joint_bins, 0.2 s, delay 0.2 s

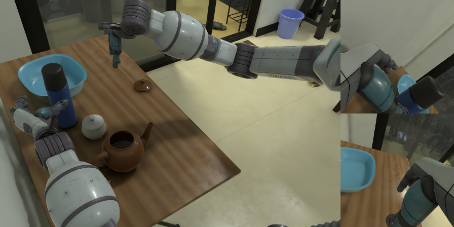R joints 73 44 -24 98 17 -102 78, 829 -464 928, 20 5 -98, 47 -88 5, 39, tips 22 16 153, 21 97 155, 8 54 93. L joints 86 13 -59 68 48 -16 84, 970 -188 905, 16 -96 -25, -99 -17 1, 112, tips 21 8 153, 30 -124 155, 6 -124 155. Torso joints 384. Camera 454 429 1549, 12 -71 -69, -98 -20 4

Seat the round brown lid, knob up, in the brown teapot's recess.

103 136 142 139 126 135 148 65 128 126 128 128 126 128 128 128 127 128 128 128 128 128 128 128 240 128 128 128 128 128 128 128 128 128 128
